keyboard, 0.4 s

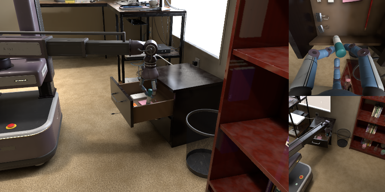R 31 516 1128, -1 100 0, 99 1 -11, 34, tips 0 -13 146, 23 15 150, -29 17 147. Camera 675, 0 43 90, 100 -1 0

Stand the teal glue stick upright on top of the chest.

> r40 x15
